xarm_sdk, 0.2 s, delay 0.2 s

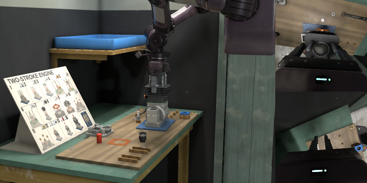R 515 -400 134, -9 -28 -96, -95 31 0, 22. L 444 -107 176, 0 0 -100, 6 -100 0, 110. Base. Camera -92 1596 475, 34 -92 -17, -94 -35 0
right.set_servo_cartesian([515.1, -400.3, 134.2, 179.9, -17.2, -108.0])
right.set_gripper_position(170)
left.set_servo_cartesian([444.4, -107.4, 175.9, -180.0, -0.2, 3.4])
left.set_gripper_position(848)
base.move(0.0, 0.0, 0.0)

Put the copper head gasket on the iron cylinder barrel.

right.set_servo_cartesian([515.0, -400.1, 134.7, 179.8, -17.2, -108.0])
left.set_servo_cartesian([444.1, -107.5, 181.2, -179.9, -0.2, 3.4])
base.move(-0.1, 0.1, 0.0)
